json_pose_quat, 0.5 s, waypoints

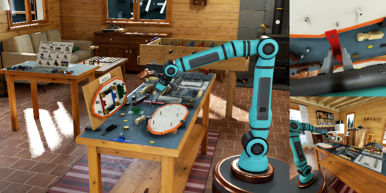R 664 -134 104, 38 -19 -90, 43 90 0, 21. Base. Camera 965 1904 735, -11 -95 -28, -99 12 0
{"arm": {"position": [0.664, -0.134, 0.104], "rotation": [0.213, 0.217, 0.951, -0.051], "gripper": 0.021}, "base": [0.000, 0.000, 0.000]}

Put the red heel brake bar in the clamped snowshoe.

{"arm": {"position": [0.646, 0.089, 0.101], "rotation": [0.210, 0.205, 0.955, -0.045], "gripper": 0.000}}
